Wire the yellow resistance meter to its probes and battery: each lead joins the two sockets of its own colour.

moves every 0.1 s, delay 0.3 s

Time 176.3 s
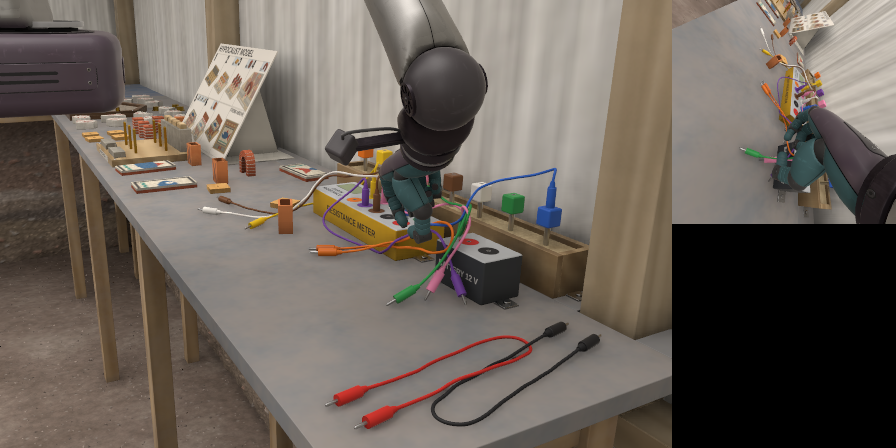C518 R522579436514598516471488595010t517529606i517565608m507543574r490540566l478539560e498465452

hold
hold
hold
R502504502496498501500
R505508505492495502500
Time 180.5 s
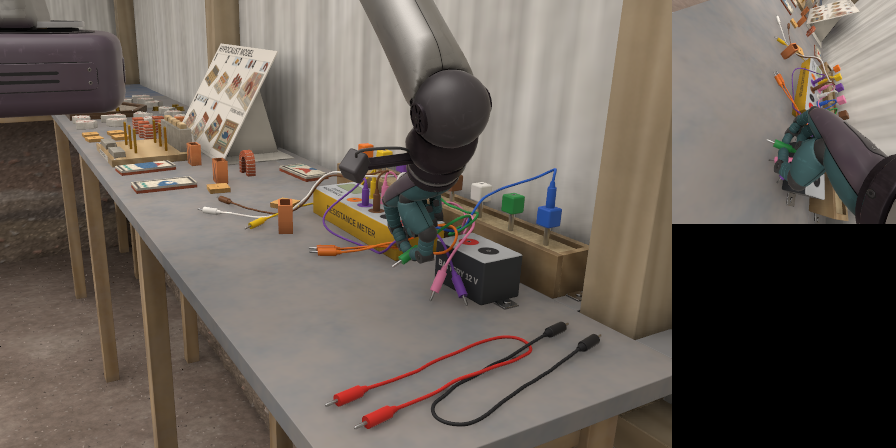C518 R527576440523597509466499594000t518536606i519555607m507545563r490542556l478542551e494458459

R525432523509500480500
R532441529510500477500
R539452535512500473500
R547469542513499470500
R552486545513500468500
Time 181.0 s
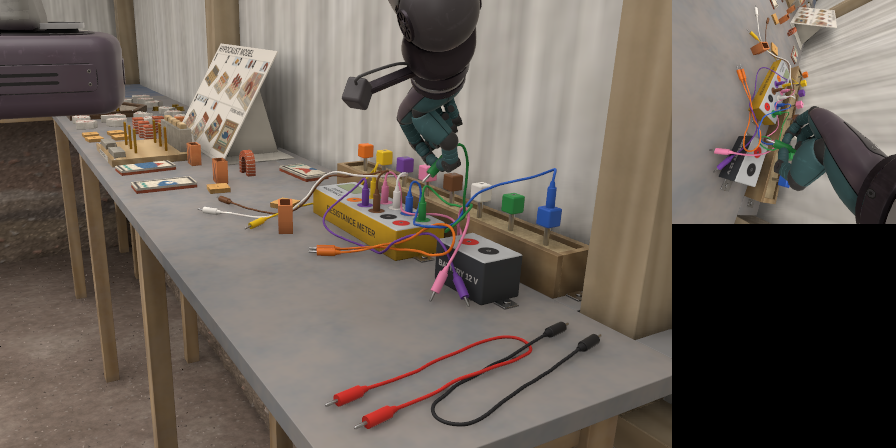C518 R539545450551583521465498594000t518536606i519555607m507545563r490542556l478542551e484438460

R552506546513500468500
R549523543513500470500
R537541533511500475500e533559498
R525553521509501481500
R512554511506501487500
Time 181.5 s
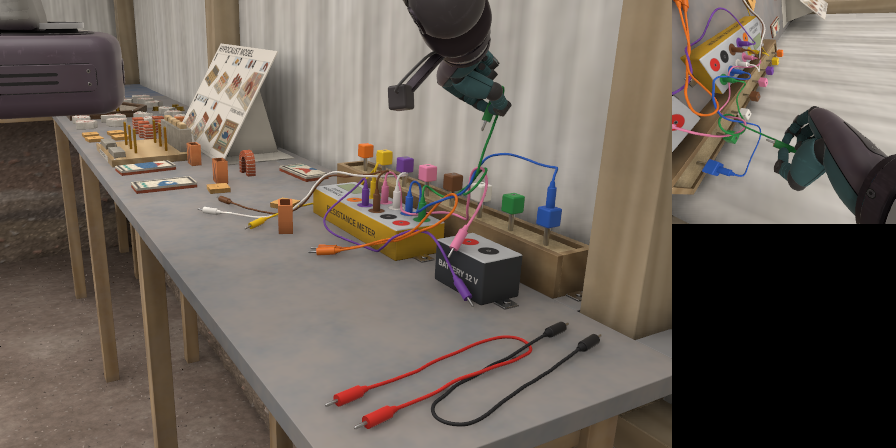C518 R558538467578554533463497593000t518536606i519555607m507545563r490542556l478542551e487443459

R504546504504501491500
R499530500
R498515499
hold
hold
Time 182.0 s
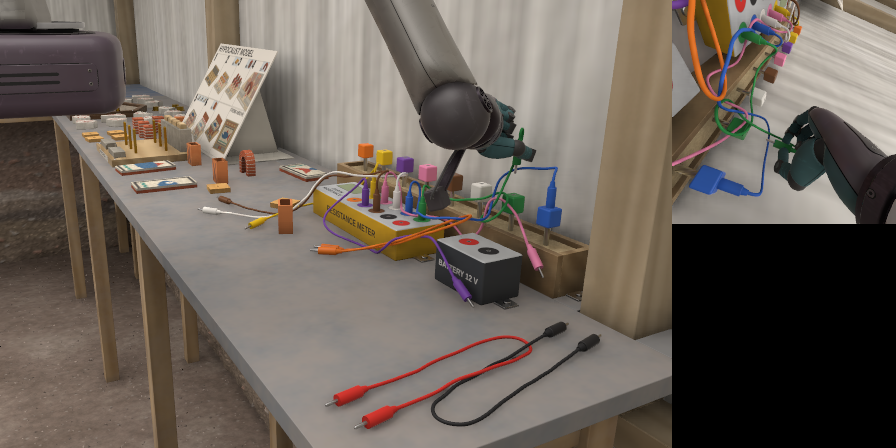C518 R568556475588531537463495593000t518536606i519555607m507545563r490542556l478542551e497464457

hold
hold
R499500500
R499503500500500498500
R500507500501500497500
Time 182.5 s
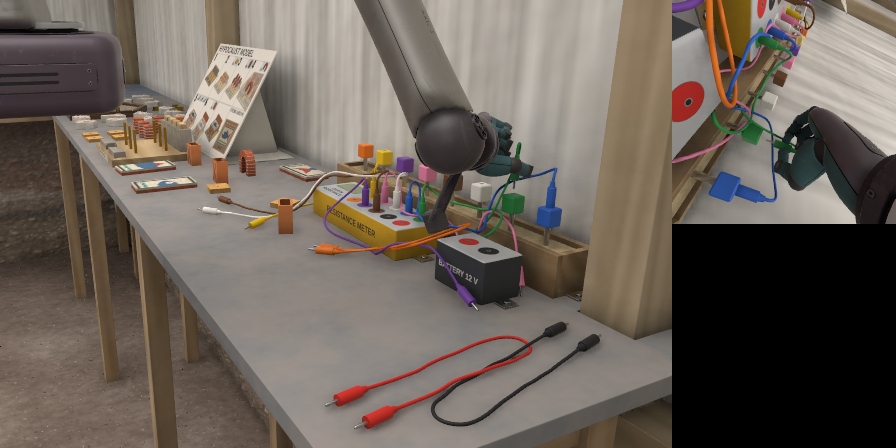C518 R567558475588530537463495593000t518536606i519555607m507545563r490542556l478542551e497465457

R500510500501500497500
R500511500
R499508500
hold
hold
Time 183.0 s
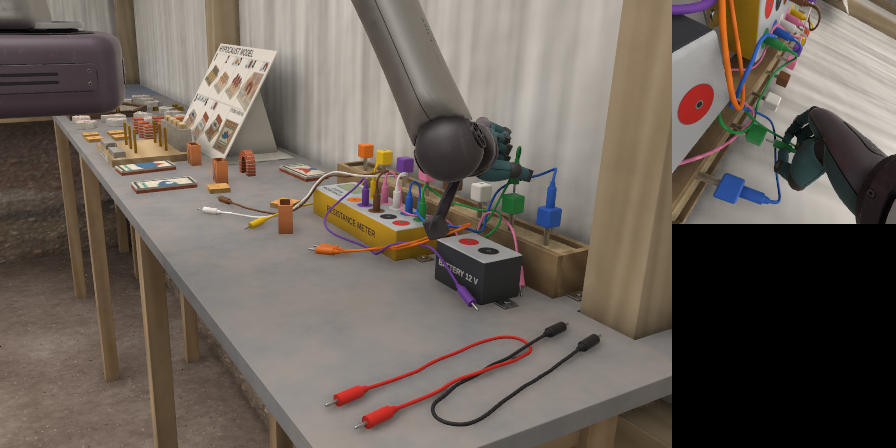C518 R568561475589527537463496593000t518536606i519555607m507545563r490542556l478542551e498468456

hold
hold
R499504498t503522486i505479485r500501500
R499509497t503523485i505478484
R500512497
R500514496
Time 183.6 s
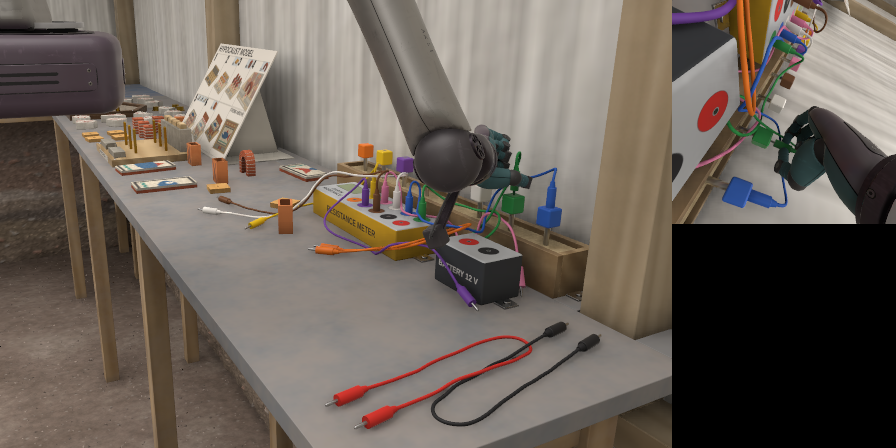C518 R568562475589527537463496593000t518536605i519555607m507545563r490542556l478542551e498470456

R500514495
R500513495
R500513495
R500511495
R499506497
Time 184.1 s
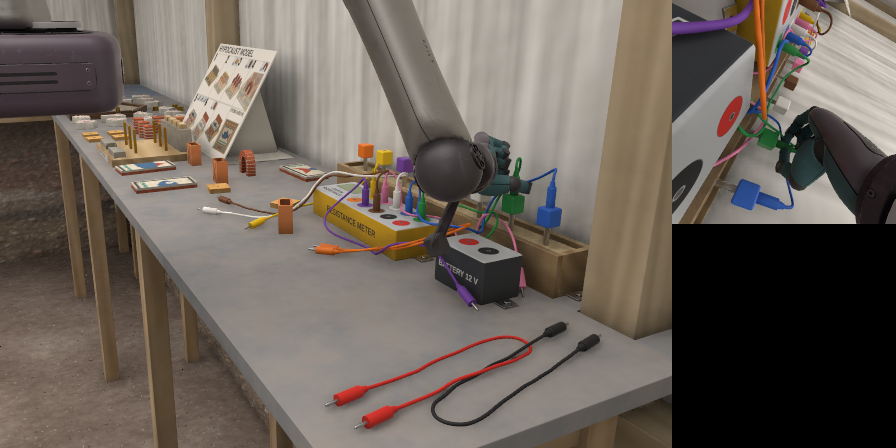C518 R568565475589526538462495592000t516537605i519556608m507545563r490543556l478542551e499473455

R498501500
R498500500
hold
hold
R499501499
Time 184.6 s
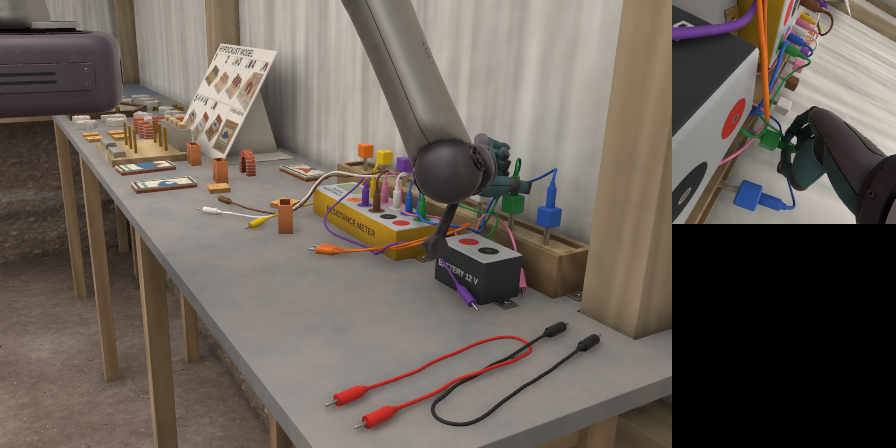C518 R568565475589527537463495593000t515537605i519556608m507545563r490543556l478542551e499472455

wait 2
R498501499t505520488i505480486m500500501l500500501
R496500498t504510495i502490493m500499505r500499504
R489495495499500501500t503498501i500503499m499499509r501496506l501498505
R481488492498499503500t502493503i499508500m499501507r500498505l501497507
R475474489494498509500t501492502i499509499m500500507l501498506
R475464487489496515500i499506500m500499504r500500502
R482473485484492519500t500498499i500502500r500500502l500500502
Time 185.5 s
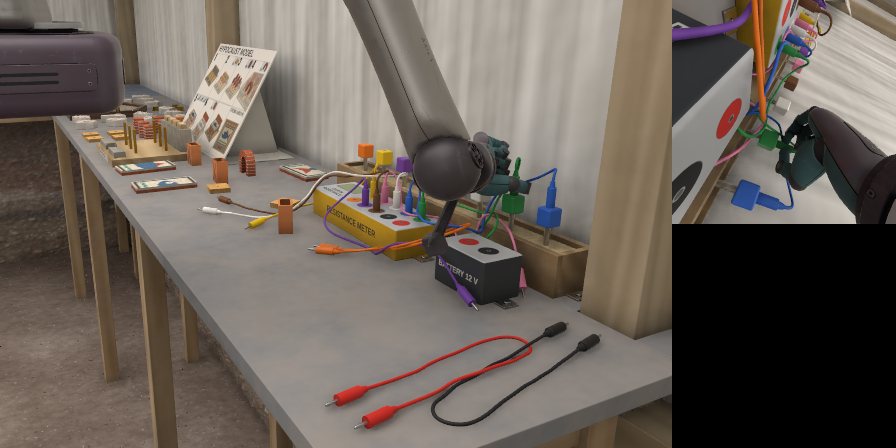C518 R566564474589528537463496593000t517536606i518558608m506544569r490540561l478540554e498470456

R490490481481487521500r500500502
R499511477479483520500r500500502
R504524476478481518500r500500502
R506532476478480516500
R505535479478482514500
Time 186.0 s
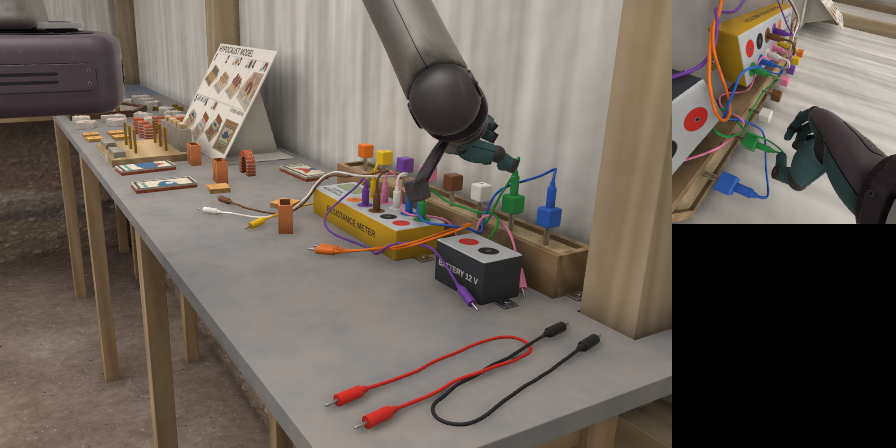C518 R558557468573556538451505587010t518529607i518565607m506543574r490540564l478539559e493457460

R503534483481485510500
R501531489485490507500
R499521494491494504500
hold
hold
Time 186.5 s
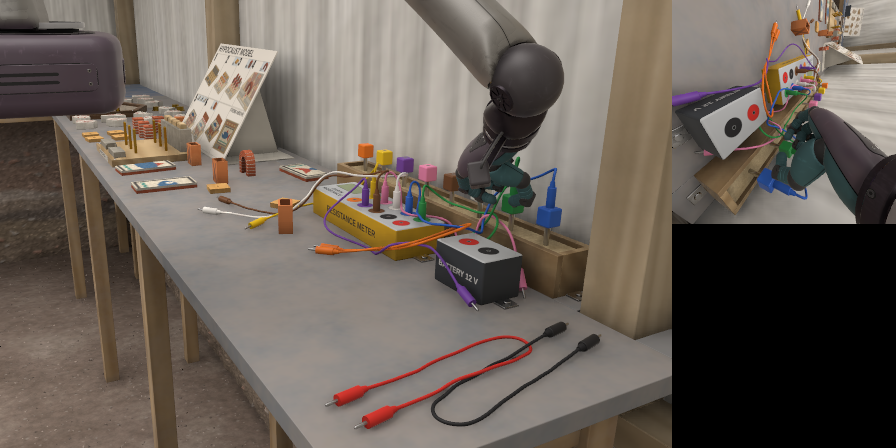C518 R560571460553577535431516570010t518529607i518565607m506543574r490540566l478539559e496470462

hold
hold
R502503501t500502499i500499500
R505507503t500507497i500494498m500500498r500500498l501500499
R507511505t500503499i500498499m500501500r500501500l501500500
R508512506t501507498i501494498m500500498r500500498l500501498
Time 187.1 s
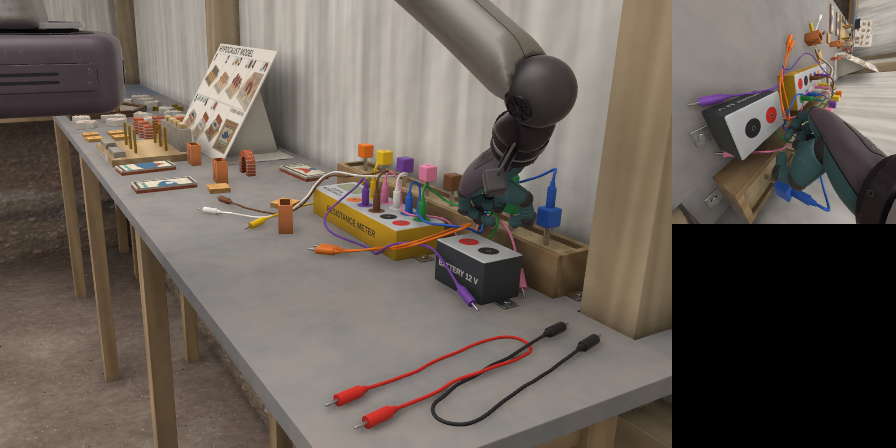C518 R559575459550581532428518567010t518529607i518565607m506543574r490540566l478539559e497472462

R507512505500501500500t500499500i500499500m500500501r500500501l500500501
R507511505t501503499i501495499m500500498r500500498l500500499
Rt499496502i499503502m500500502r500500502l500500501
hold
hold
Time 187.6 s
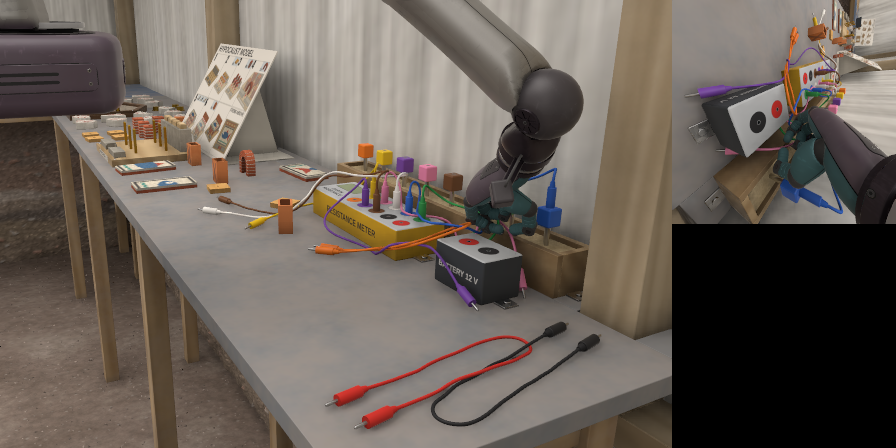C518 R563580461550581532428518567002t518535605i518560606m506543573r490540565l479539559e498478461

Rt500495502
Rt500495502
Rt499495503
R501501500501500500500t500501502i501495500
R502502500
R502502501t500502502i501495500
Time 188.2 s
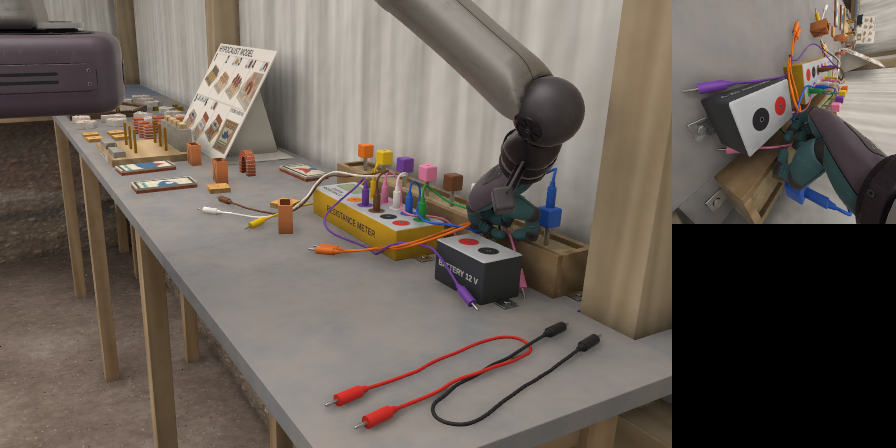C518 R563581462550581532428518567005t518533605i518562608m506543575r490540566l478539559e498478461

R501503502501499500500t500502502i500495500
R500499501i500495500
R497494499t500502501i500495500
R494487497501500501500t500502501i500494500
R490480494t500503500i501495499
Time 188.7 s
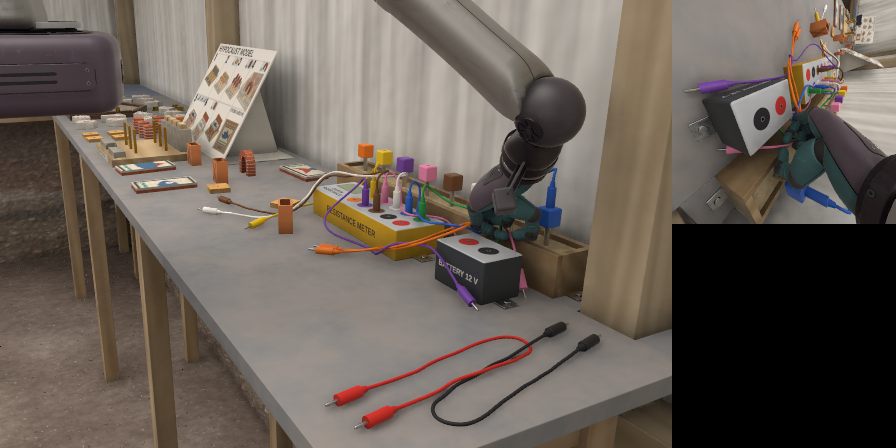C518 R563581461550581532428517567000t517536606i519556608m506543575r490540566l478539559e498479460

R486475491502500502500t500503500i501495498
R485474490502500502500t500504500i501495498
R485474490503500503500t500504500
R485475489503500503500t500505500
R485476489503500504500t501503498i501498498
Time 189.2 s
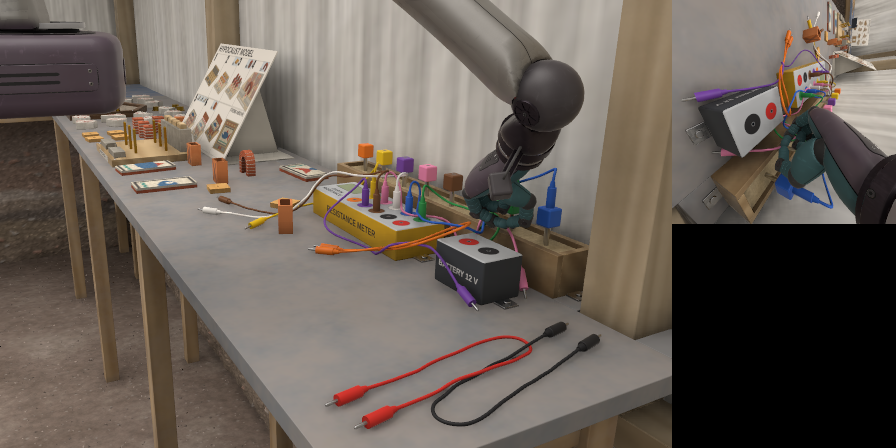C518 R560574459548581534428515568000t517539607i519551608m506543574r490540566l478539559e497472461

R486477490503500503500t501505496i501496497m500500497r500500497l501500497
R489482492502500503500t501502497i500498498
Rm500500497r500500497
R497495498i500499499m500500497r500500497l500501498
Rm500500497
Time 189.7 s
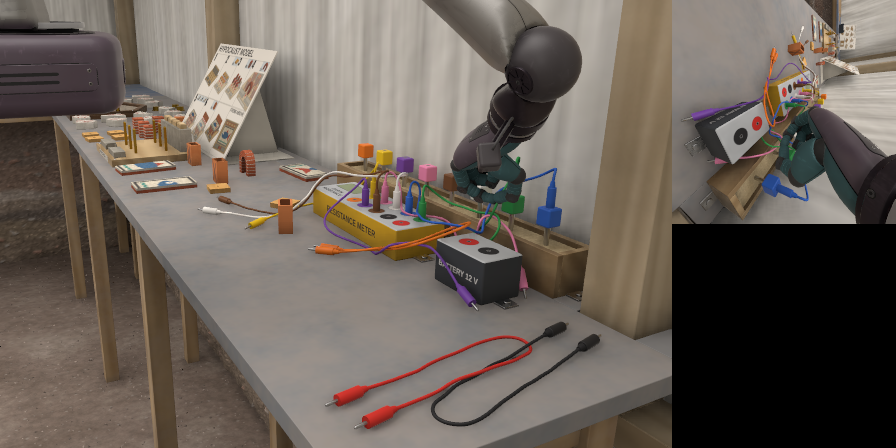C518 R554564455545582537427509568000t517540606i520551608m506543572r490540564l479539557e496465460

Rt500502499r500501498
Rm500501499
hold
Rt501498504i499503505
Rt500483515i496521517m500500502r500500501
Rt497465519i496543518m500499503r500500502l500499501
Rt497456512i497545509m500499504r500499504l500500502
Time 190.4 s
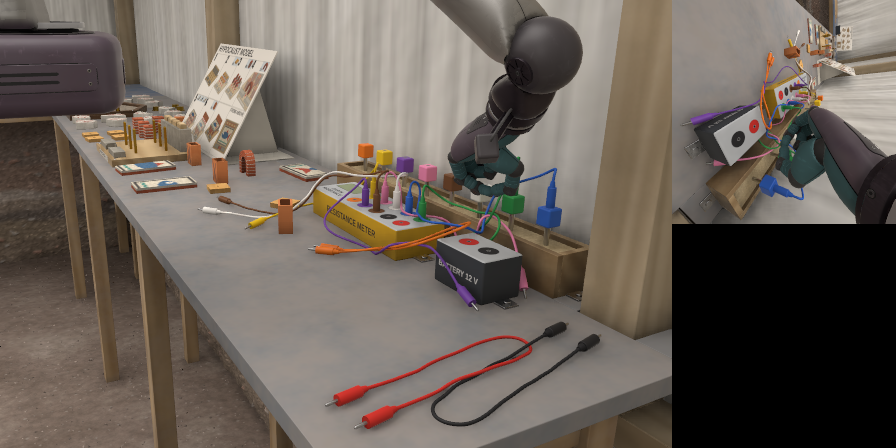C518 R554563455544582537427508568000t517539607i519552609m506544569r490541561l479540555e496464460

Rt499466502m500500504r500499504l500500502
Rt500481498i500515497r500500502l500500502
Ri500506498r500500502l500500502
hold
Rl500500501
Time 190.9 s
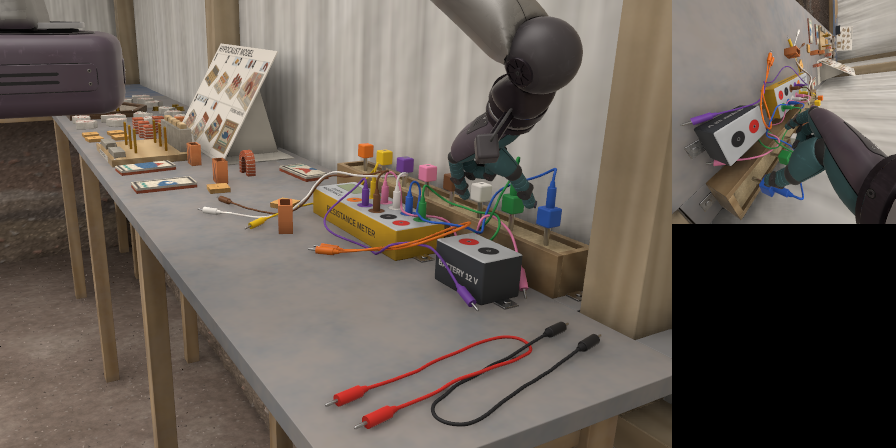C518 R554563455544582537427508568067t516491624i515603625m506544574r490540565l478540557e496464460

Rl501499501
Rt500512501i500493500
Rt500517501i500489500
R499500500t500515501i500489500
R499501500499501500500t500513500i500489500
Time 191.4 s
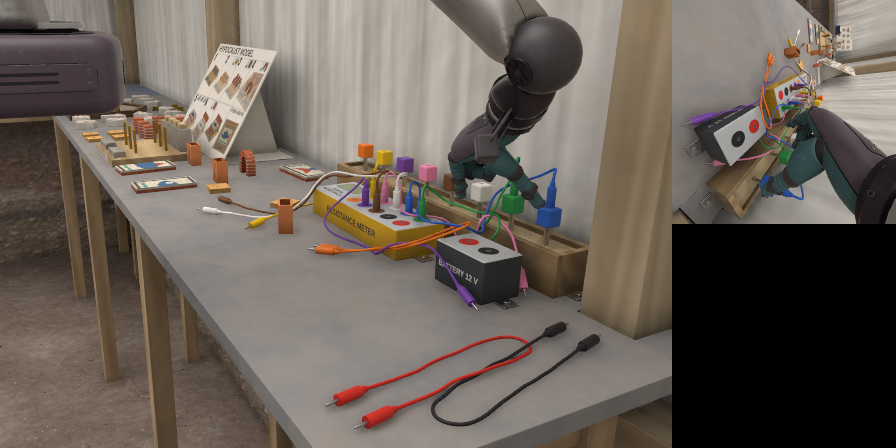C518 R554563455544582537427508568061t515495624i515598626m506544574r490540567l479539559e496464460

R500501500498502500500t500514500i500487500
R500502500498503499500t500513500i500488500
R500502501497503499500t500511500i500488500
R500503501497504500500t500509500i500488500
R500503501496504500500t500508500i500488500
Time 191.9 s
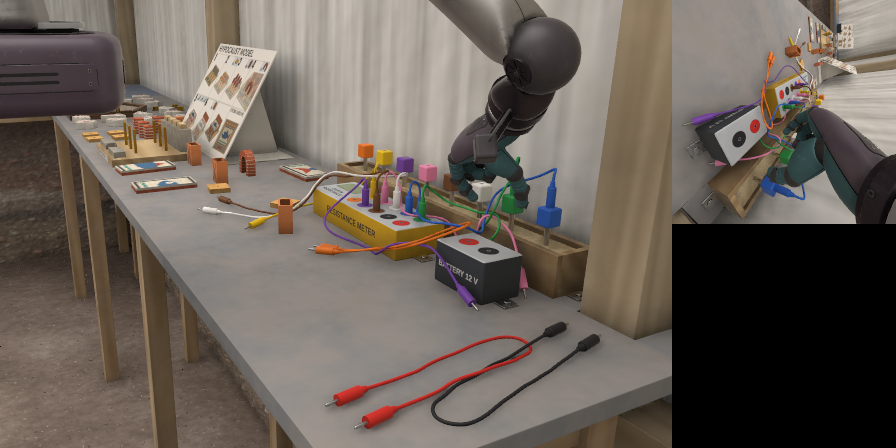C518 R554564455545582535428510569031t515515624i515580625m506544574r490540567l479539559e496464460

R500503501496505500500t500509500i500494500
R500504500495505500500t500505500i500494500
R501504500495506500500t500504500
R501505501494506500500t500502499i500496499r500500499
R501504501494506500500t501512496i502487496m500500498r500500498l500500498
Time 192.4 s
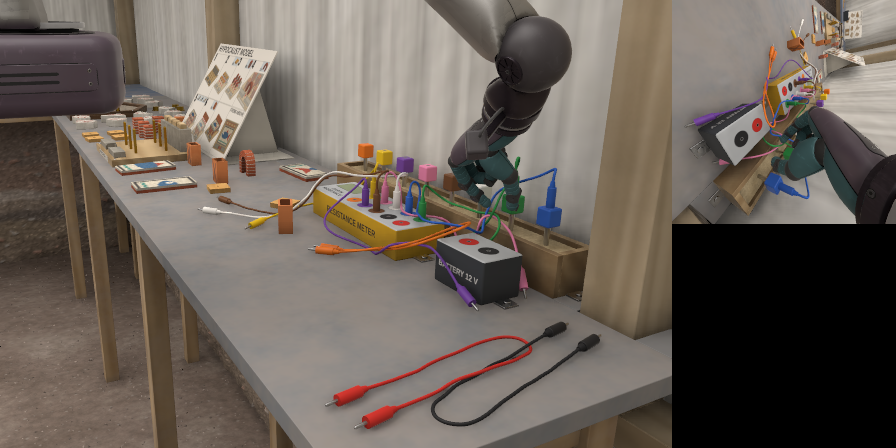C518 R554565455547584528433513573012t515528624i515566626m506544574r490540567l479539559e494463463

R501505501494506500500t500504499i501495499m499500500r500500499l499500500
R501505501495506500500t500509498i501491498m500500498r500501498l500500498
R501505501495507500500t501512496i502489495m500500497r500500497l500500497
R501505501494507500500t500495502i499507502m500500501r500500501l500500501
R501504501494507500500t499491503m500500502l500500502
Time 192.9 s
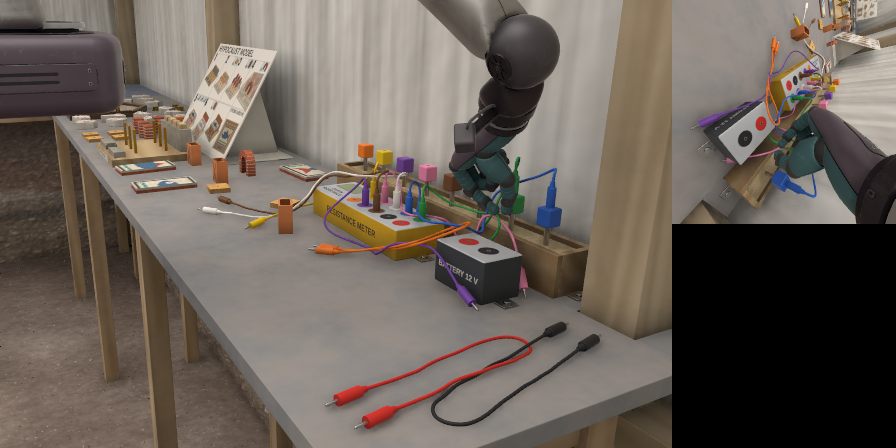C518 R555568455549586517439519577000t516536622i516555624m506544573r490540565l478539559e493463467

R501504501495506500500l500500502
R501504501495506501500i499504501m500500501l500500501
R500504501496506501500
R501504501496505501500
R500504500496505501500
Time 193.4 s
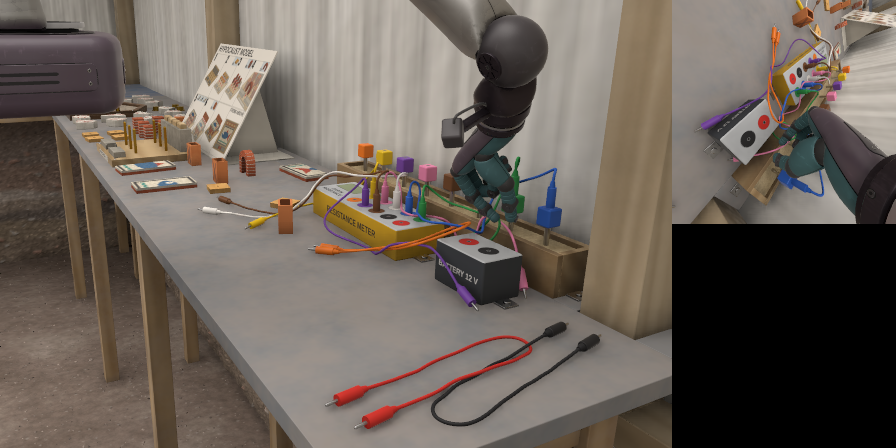C518 R556570455549587504447526581007t515531624i515562626m506544574r491540566l478539559e491463472

R500503500496504500500
R500502500497504500500
R500502500498503500500
R500501500498502500500
hold
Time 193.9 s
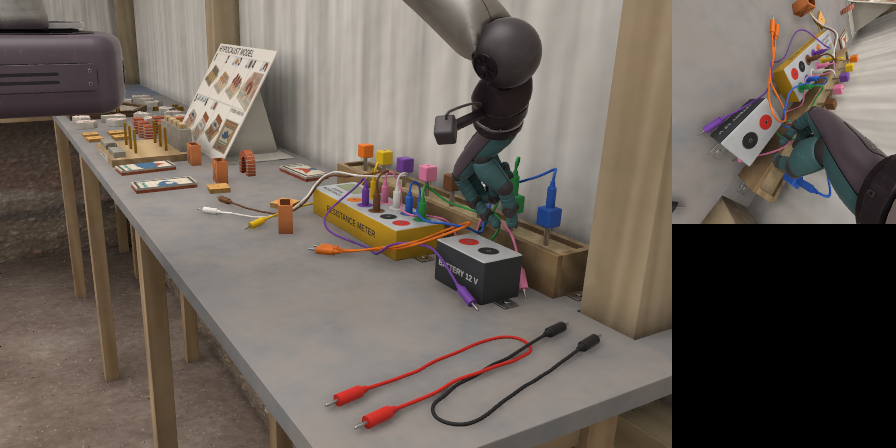C518 R557572455549587497452530583007t515531624i515562626m506544574r491540566l478539559e489464475

R500500500499501500500
hold
hold
hold
R502505499
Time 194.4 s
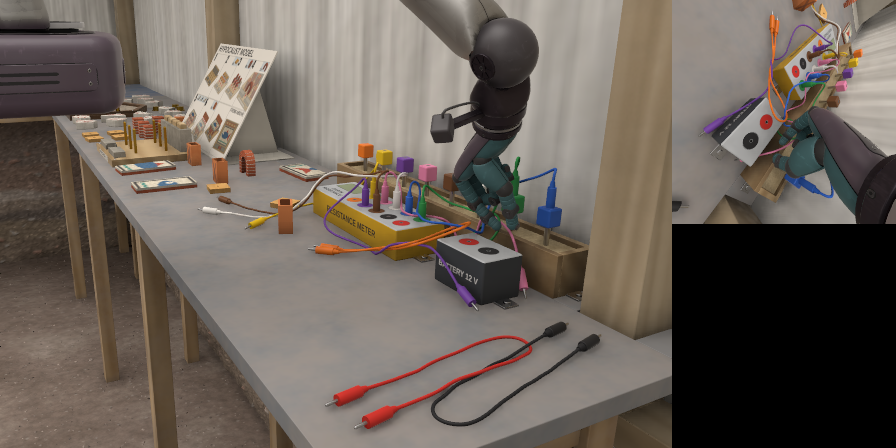C518 R557572455548587494454531583007t515531624i515562626m506544574r491540566l478539559e489465476

R506512499
R509518498
R510520498
R510520498
R509518499
R506512499500500500500
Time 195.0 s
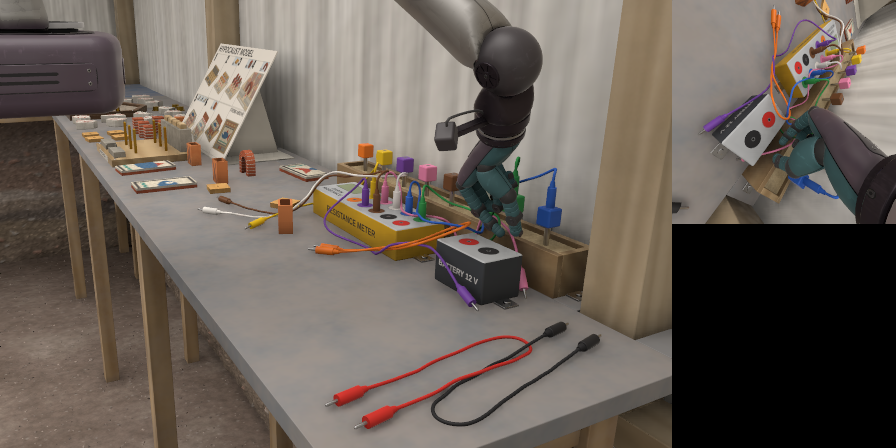C518 R559576455548587494454531583007t515531624i515562626m506544574r491540566l478539559e491469474

R503506499
hold
hold
hold
hold
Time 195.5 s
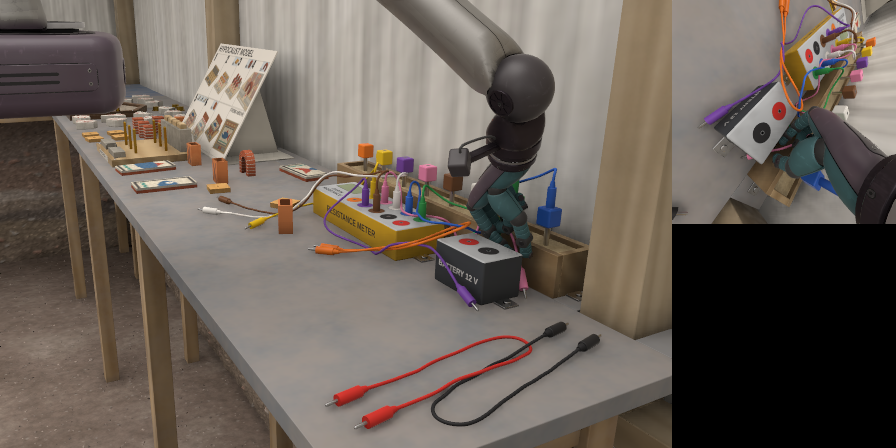C518 R562582455548588494454531583007t515531624i515562626m506544574r491540566l478539559e493474472

Rt500506500i501495500
hold
Rt500506500i501494500
Rt500505500i500494500
Rt500505500i500494500
Rt500505500i501494499
Rt500507500i501493498
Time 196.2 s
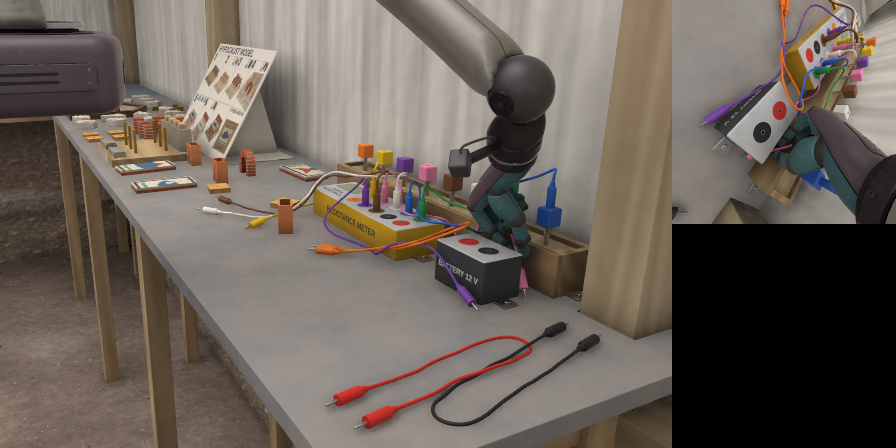C518 R562582455548588494454531583000t515537625i516557626m506544574r491540566l478539559e493474472

Rt500508499i501493498
Rt500508499i501496499
R499500500t501509496i502490497m500500499
Rt501518493i503480492m500500497r500500497l501500497
Rt501519494i503481493
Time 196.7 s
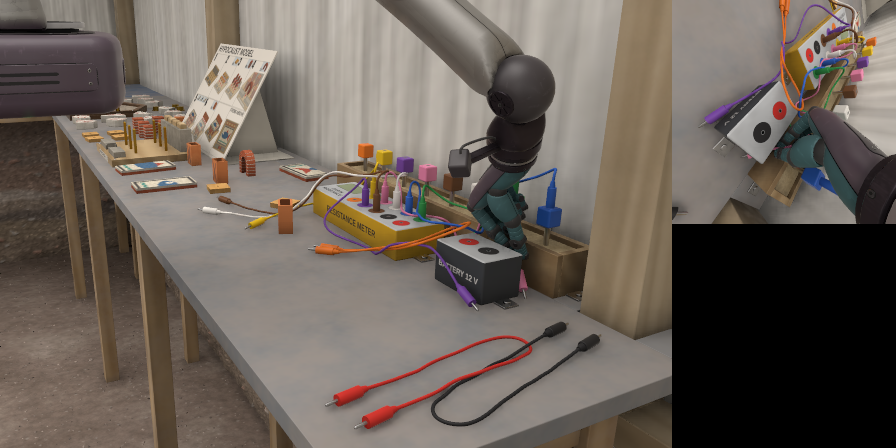C518 R562582455548588494454531583000t515540626i516554626m506544574r491540566l478539559e493474472

Rm500500497
Rm500500497r500500497l501501498
R499499499t499519493m500500497l501501498
Rt500520493i501481492m500500497r499500497l500500498
R497494499i501480492m500500497r499500497l500500498
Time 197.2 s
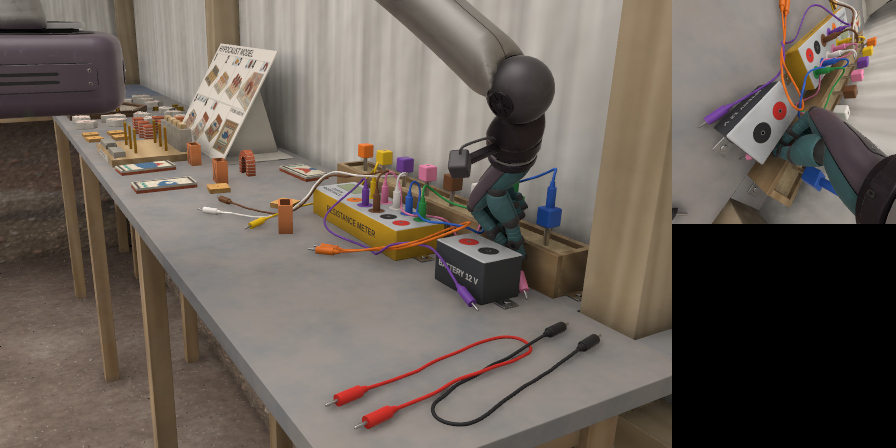C518 R562582455548588494454531583000t517541626i519553626m506544570r491540562l479539556e493474472

R493487500t500521492m500500497l500500498
R490479500500500501500i503479491m500500497r500501497l500501498
R487474500500501503500t501522492i503478491m500500497l500501498
R486472499501501506500
R486471498502502509500t501523491m500501498r500501499l500501499
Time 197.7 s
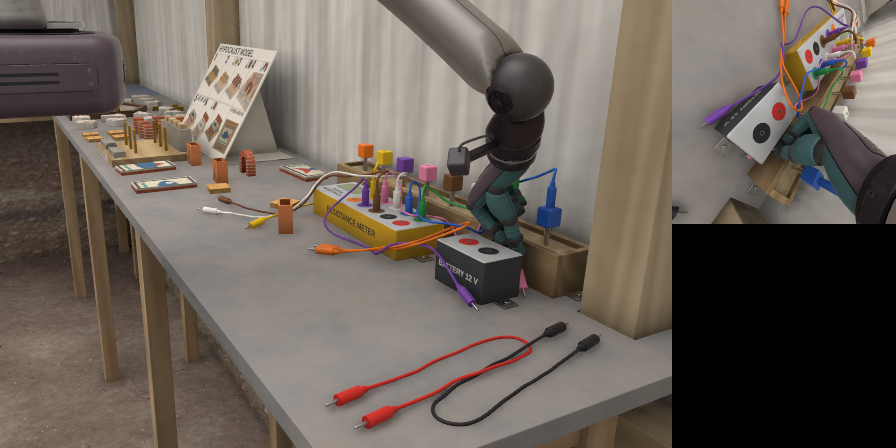C518 R561579455548588494454531583000t516541626i517553626m506544565r490540558l479540553e492471473

R486471496502503513500i504477490
R487470495502503515500t502524491r500502499
R488471495503503515500t502524490i505476489
R488473496503502515500t501525490
R491480496502502511500i504475489
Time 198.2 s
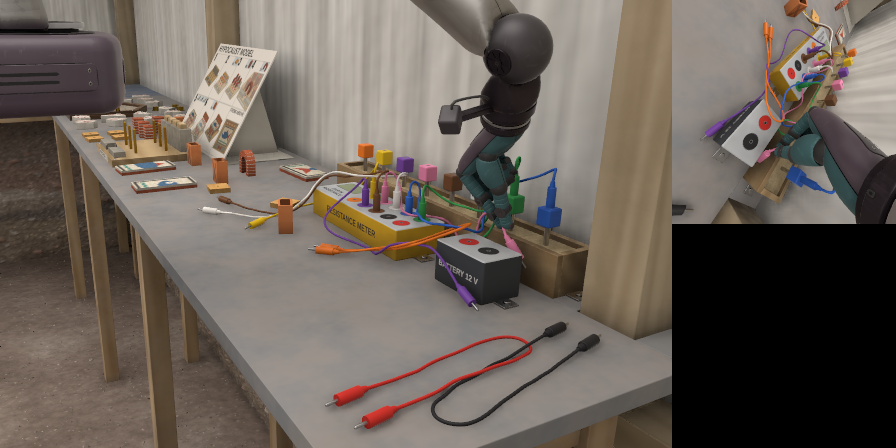C518 R556569454538592495453524585000t516542626i517553626m506545563r490541557l478542551e490464473

Rt502526489i505474488
hold
Rt502527489i505473487
R499499500i505472487
Rt502527488i505471486
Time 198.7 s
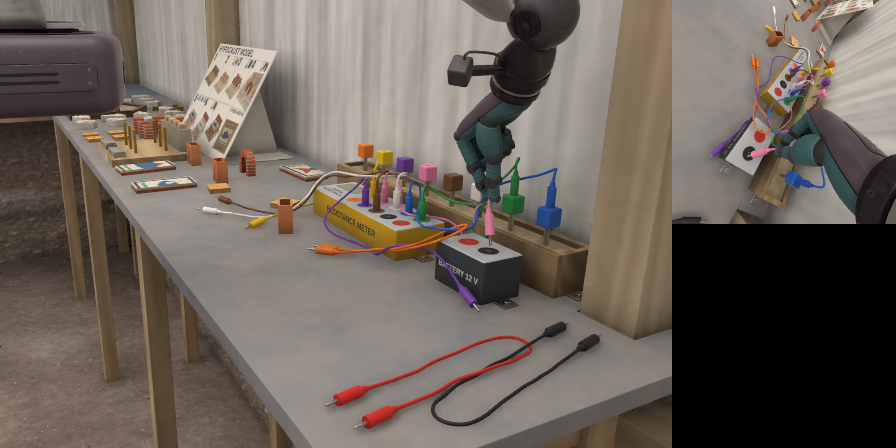C518 R551561453522597496452514587000t515542626i517554626m506545563r490543556l478542551e491462471

Rt503528488
R496500499500500501500i506470485
R488500497500502504500t502529487i505469485
R478501494500503506500t503529487
R470502492499505509500t503530486i506468484e497500506
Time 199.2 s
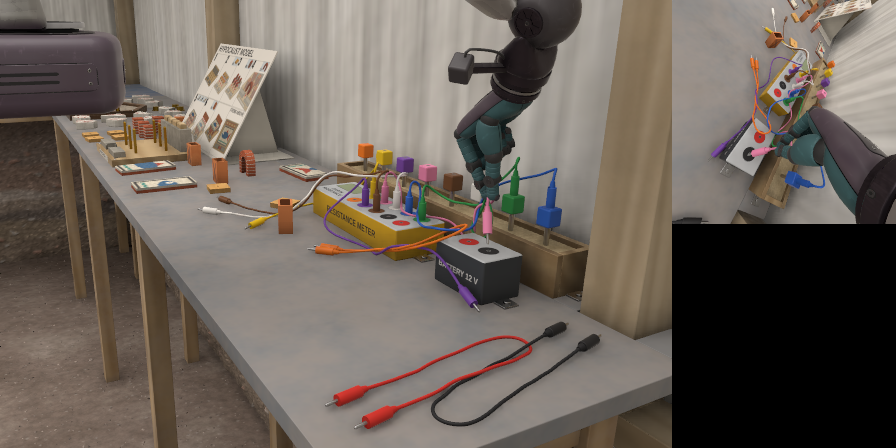C518 R551561453522597496452514587000t515543625i517554626m506545563r490543556l478542551e491462471

R465503490499506510500
R464507490499506512500t503531486i506467483
R465511490500507513500
R469518491500507514500t503532485
R473524493500507514500
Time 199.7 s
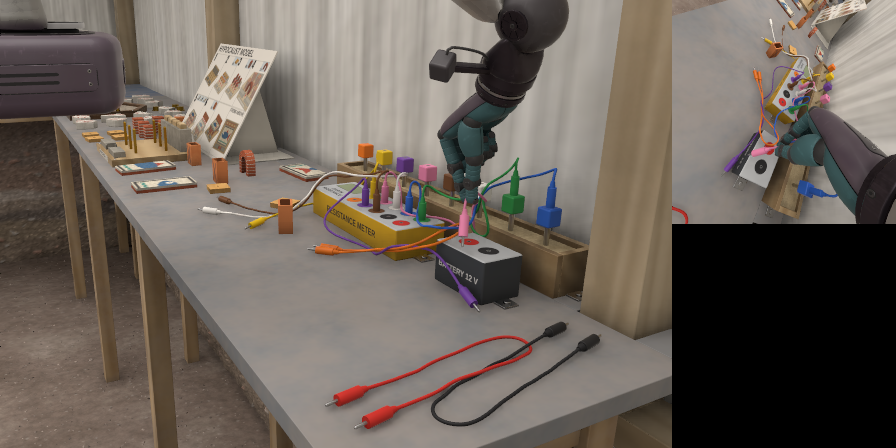C518 R540562450510599494457510590000t515543625i516554626m506545563r490543556l478542551e490461472

R477529494500506513500
R480533495500506513500
R483535496500505511500
R485535497499504509500
R488532498499502507500
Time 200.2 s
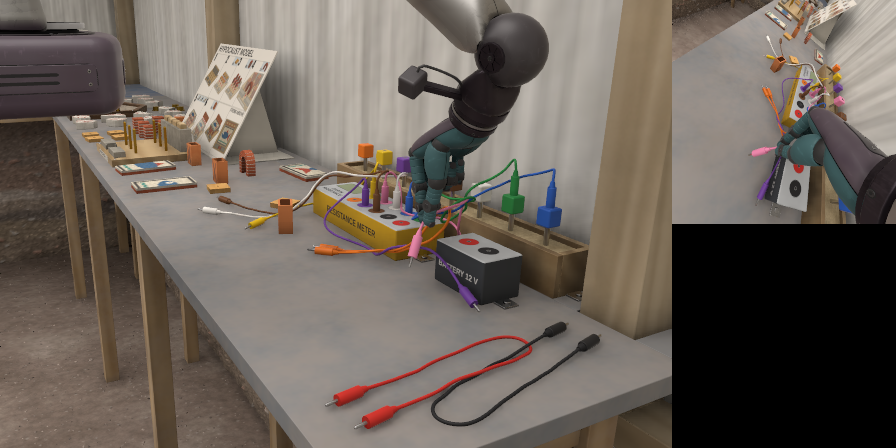C518 R529571447492599494463503593000t515543625i516554626m506545563r490543556l478542551e493468470

R492526498
R495517499
R497508499
R498502499500500500500
R499500499
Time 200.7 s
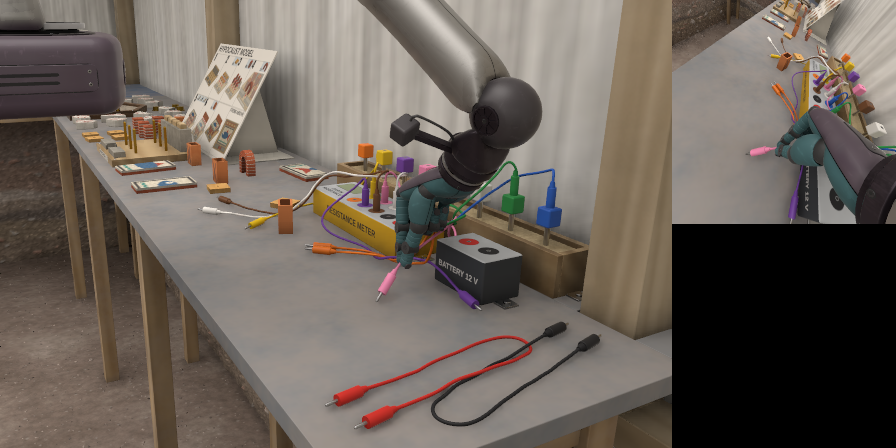C518 R524584446480598493467500594000t515543625i516554626m506545563r490543556l478542551e495478468

hold
hold
hold
Rt503529487
Rt502524490i504475489
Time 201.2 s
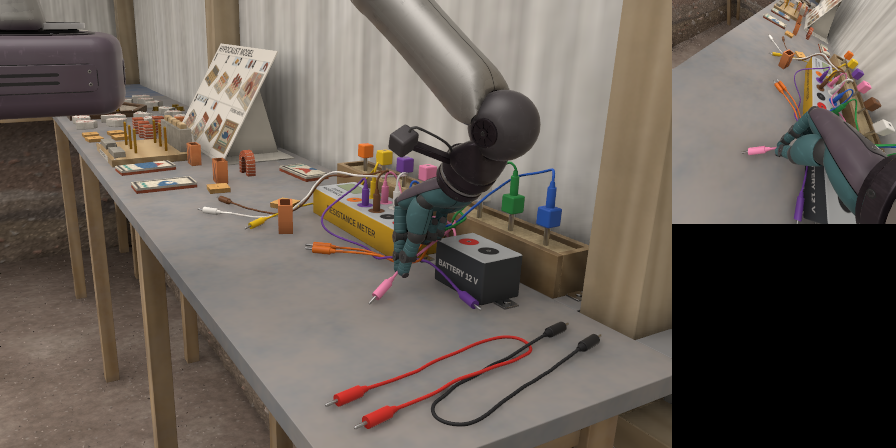C518 R524585446480598493467500594000t515543625i516554626m506545563r490543556l478542551e495479468

Rt500501499i500501500m500499503r500500501
Rt500474503i499527503m500499506r500499504l500500501
Rt500448499i498548498m500499510r500497505l500499503
Rt501453498r500499505l500499505
Rt501471496m500500505r500499503l501498507
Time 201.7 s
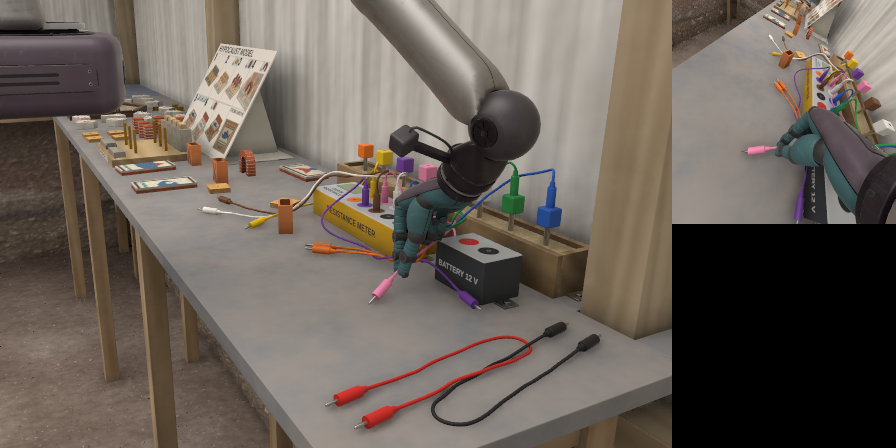C518 R524585446480598493467500594000t515542625i517557627m506544564r490543557l478542551e495479468

Rt500487496i500509497r500500502
Rm500500501r500500502l501499503
Rr500500502
Rr500500502
Rt500499500r500500502
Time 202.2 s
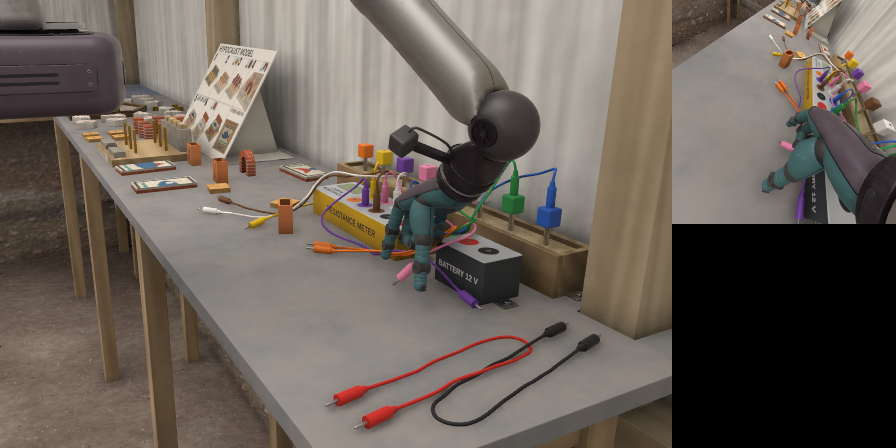C518 R523585446480598493467500594068t516491624i515604624m506544574r490540563l479539559e495479468

hold
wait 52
R499494500500500499500t500515502i500484501
R499489500501501498500t500517499i500481497
R498486500502502496500t500516497i500483494
R497488500503503495500t500511490i501486483
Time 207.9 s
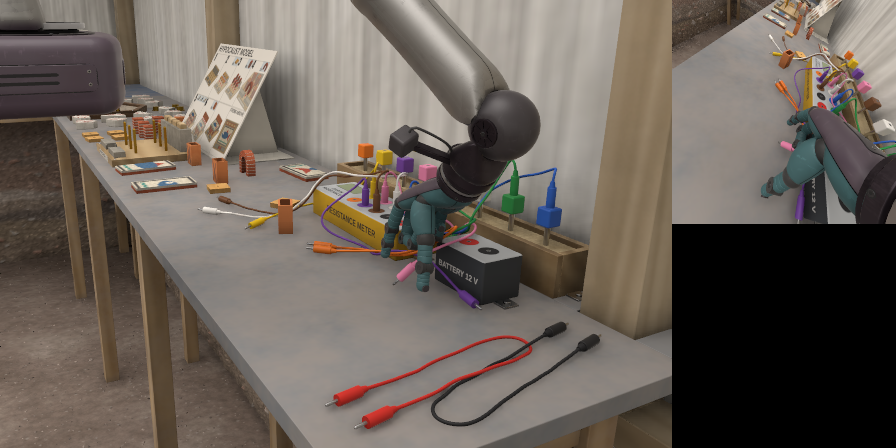C518 R524585446480598493467500594071t515488623i515605623m506544574r490540566l479539559e495479468

R497491501504504493500t500511485i501489487
R497494502505505492500t501511487i502490492
R497496502506506490500t501512491i501491498
R496497501506506489500t501510497i501490500
R495499501506507488500t501511499i501495500
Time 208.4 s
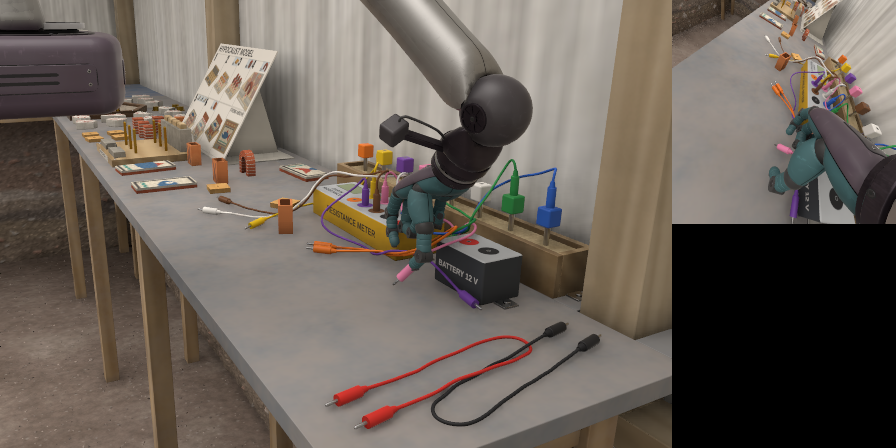C518 R523581447486599497470498596031t516513612i516576608m506544574r490540566l479539559e494473468

R495500502506508487500t500505500i500500499
R495501502506509486500t500499499i501496498m500500499r500500499l500500499
R496501502506509485500t500498500i500497500m500500501r500500501l500500501
R495502502506509485500t500501500m500500501r500500501l500500501
R495504502506509484500t501503500m500500501
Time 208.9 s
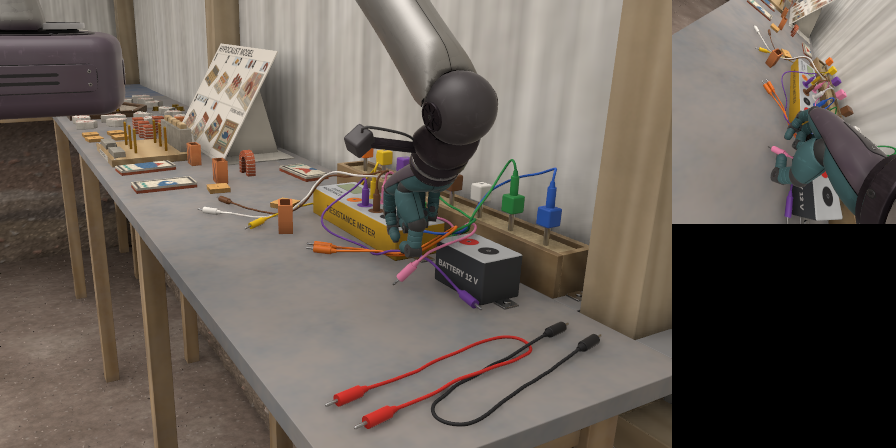C518 R522580448505600508481494598013t517527606i517567607m506544574r490540566l479539559e494467467

R495505502506509485500t500502499i500497499l500500499e503499492
R495505502505509485500t501507498i502492497m500500497r500500497l500500497e503501493
R495505502505509486500t500501499i500498499m500500499r500500499l500500499e503502495
R496505502504509486500t500500501i499503501m500500501l500500501
R496506502503508487500i499505502r500500501
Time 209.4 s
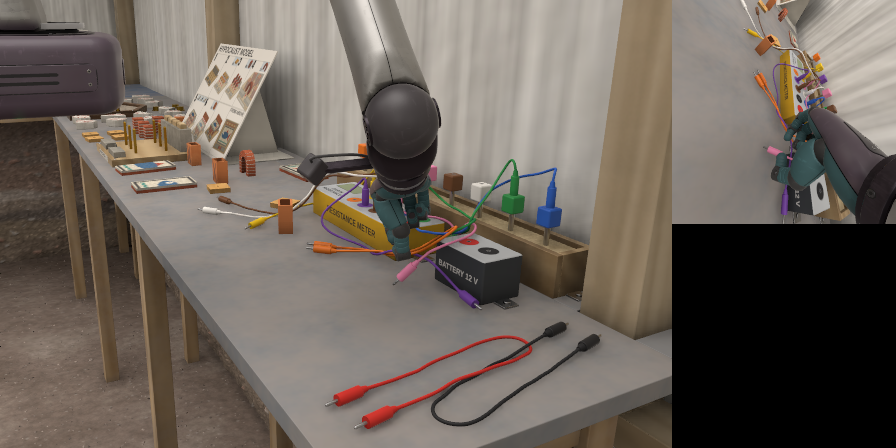C518 R522581449526596513491489599010t517528606i518563607m506543574r490540566l479539560e495464463

R496506501503507488500
R496507501502506490500
R497506501502505492500
R498506501501504494500
R498505501501503496500
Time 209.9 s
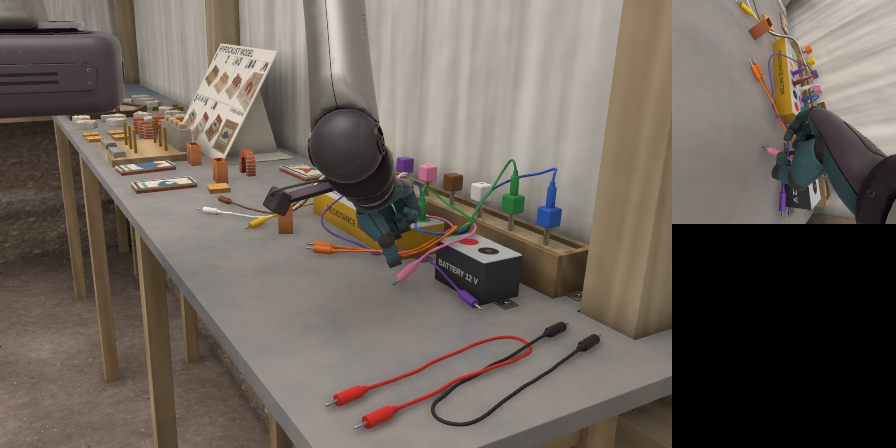C518 R521584450546588514500484599009t517529606i518564608m506543575r490540566l479539560e496467460

R498504500
hold
hold
hold
R504502500500498500500
